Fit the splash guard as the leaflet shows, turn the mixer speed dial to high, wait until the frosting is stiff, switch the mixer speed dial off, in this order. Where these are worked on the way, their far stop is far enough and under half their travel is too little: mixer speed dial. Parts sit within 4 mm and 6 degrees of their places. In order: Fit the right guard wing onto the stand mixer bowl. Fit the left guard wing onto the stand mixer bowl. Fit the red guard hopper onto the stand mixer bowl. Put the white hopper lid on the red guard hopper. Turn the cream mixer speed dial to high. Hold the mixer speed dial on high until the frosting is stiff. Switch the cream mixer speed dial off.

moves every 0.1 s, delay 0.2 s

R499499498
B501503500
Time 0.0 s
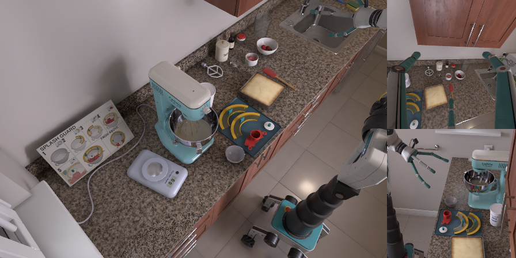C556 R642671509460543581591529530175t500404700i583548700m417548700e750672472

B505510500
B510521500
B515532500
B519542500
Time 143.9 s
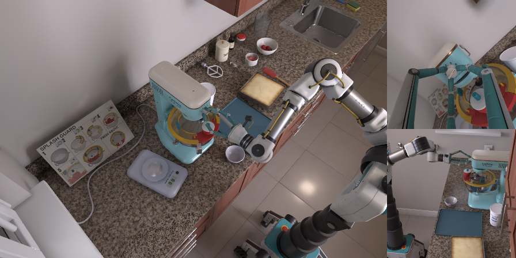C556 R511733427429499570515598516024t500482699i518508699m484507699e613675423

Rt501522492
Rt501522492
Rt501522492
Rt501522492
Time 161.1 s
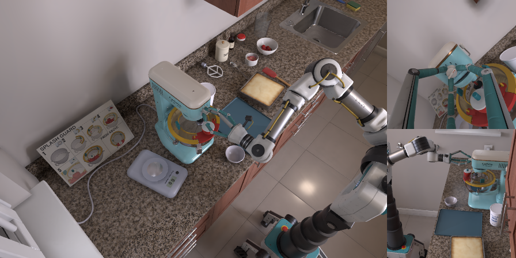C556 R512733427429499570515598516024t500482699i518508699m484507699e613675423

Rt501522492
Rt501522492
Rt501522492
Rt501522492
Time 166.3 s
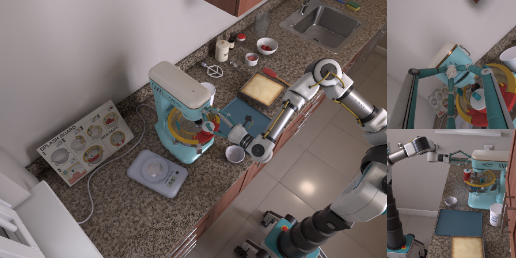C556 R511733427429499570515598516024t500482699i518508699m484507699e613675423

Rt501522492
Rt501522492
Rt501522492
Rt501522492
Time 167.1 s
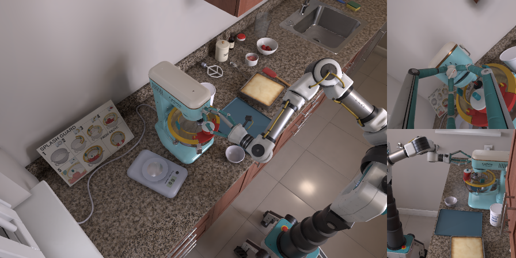C556 R511733427429499570515598516024t500482699i518508699m484507699e613675423

Rt501522492
Rt501522492
Rt501522492
Rt501522492
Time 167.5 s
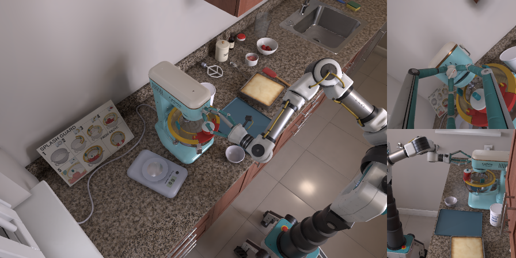C556 R511733427429499570515598516024t500482699i518508699m484507699e613675423

Rt501522492
Rt501522492
Rt501522492
Rt501522492
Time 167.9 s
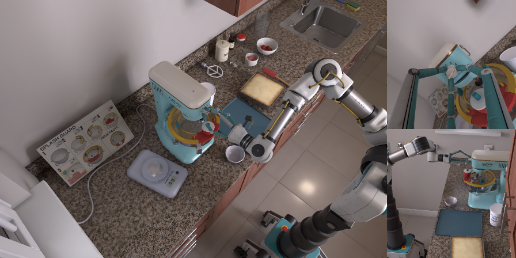C556 R511733427429499570515598516024t500482699i518508699m484507699e613675423

Rt501522492
Rt501522492
Rt501522492
Rt501522492
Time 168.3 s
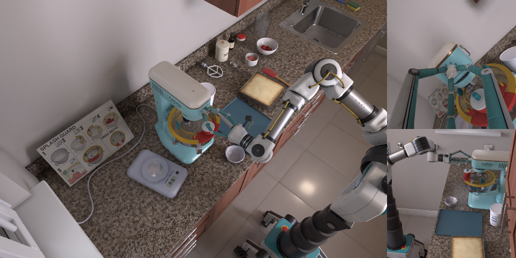C556 R511733427429499570515598516024t500482699i518508699m484507699e613675423

Rt501522492
Rt501522492
Rt501522492
Rt501522492
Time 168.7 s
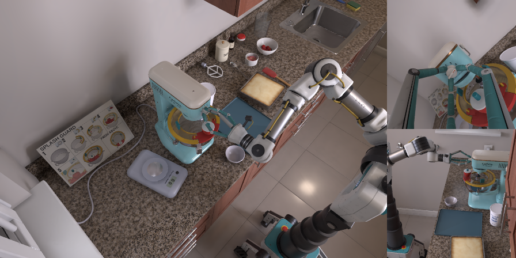C556 R511733427429499570515598516024t500482699i518508699m484507699e613675423

Rt501522492
Rt501522492
Rt501522492
Rt501522492
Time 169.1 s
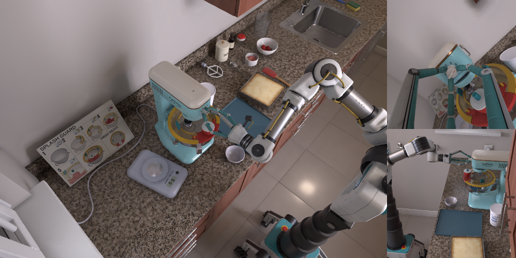C556 R511733427429499570515598516024t500482699i518508699m484507699e613675423

Rt501522492
Rt501522492
Rt501522492
Rt501522492
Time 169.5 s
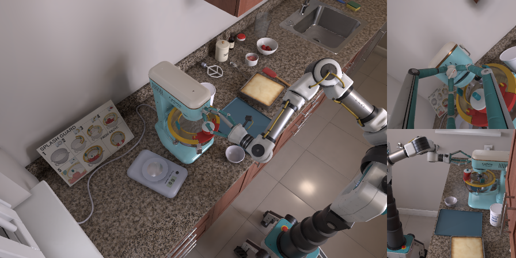C556 R511733427429499570515598516024t500482699i518508699m484507699e613675423

Rt501522492
Rt501522492
Rt501522492
Rt501522492
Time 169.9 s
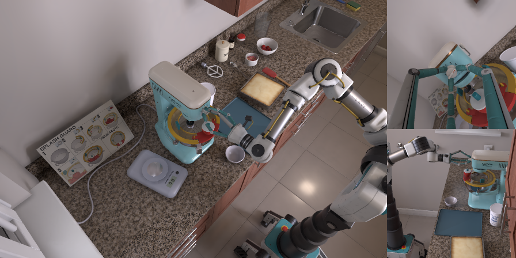C556 R511733427429499570515598516024t500482699i518508699m484507699e613675423

Rt501522492
Rt501522492
Rt501522492
Rt501522492
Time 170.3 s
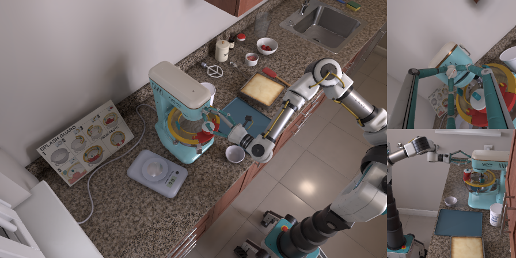C556 R511733427429499570515598516024t500482699i518508699m484507699e613675423

Rt501522492
Rt501522492
Rt501522492
Rt501522492
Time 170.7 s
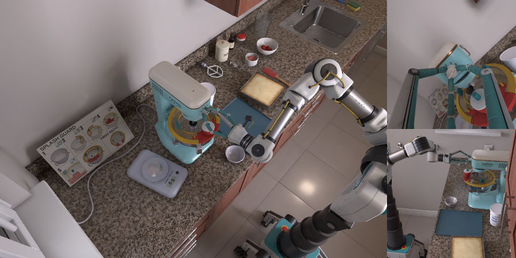C556 R511733427429499570515598516024t500482699i518508699m484507699e613675423

Rt501522492
Rt501522492
Rt501522492
Rt501522492
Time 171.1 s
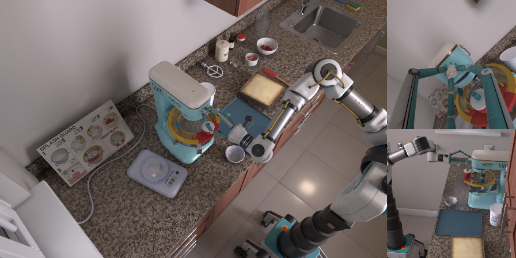C556 R511733427429499570515598516024t500482699i518508699m484507699e613675423

Rt501522492
Rt501522492
Rt501522492
Rt501522492
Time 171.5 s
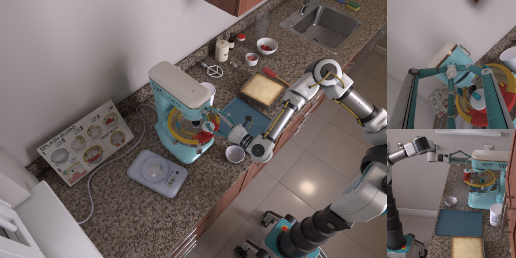C556 R511733427429499570515598516024t500482699i518508699m484507699e613675423

Rt501522492
Rt501522492
Rt501522492
Rt501522492
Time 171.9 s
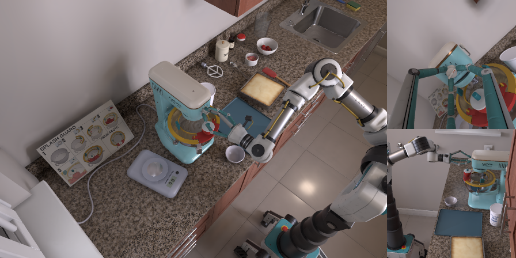C556 R511733427429499570515598516024t500482699i518508699m484507699e613675423

Rt501522492
Rt501522492
Rt501522492
Rt501522492
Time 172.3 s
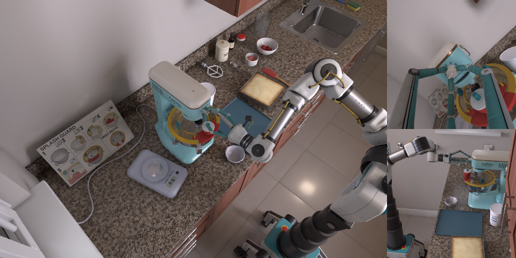C556 R512733427429499570515598516024t500482699i518508699m484507699e613675423

Rt501522492
Rt501522492
Rt501522492
Rt501522492
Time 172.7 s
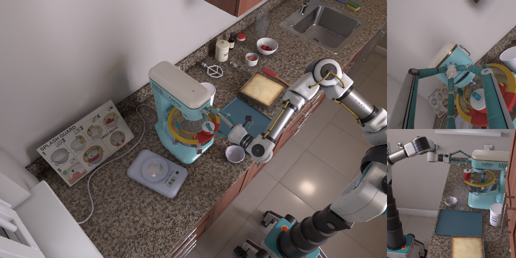C556 R511733427429499570515598516024t500482699i518508699m484507699e613675423

Rt501522492
Rt501522492
Rt501522492
Rt501522492
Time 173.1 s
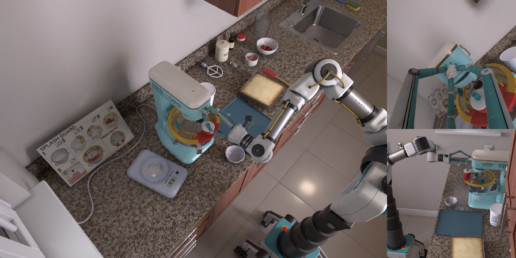C556 R512733427429499570515598516024t500482699i518508699m484507699e613675423

Rt501522492
Rt501522492
Rt501522492
Rt501522492
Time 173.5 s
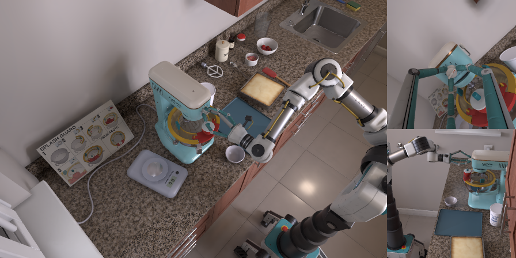C556 R511733427429499570515598516024t500482699i518508699m484507699e613675423

Rt501522492
Rt501522492
Rt501522492
Rt501522492
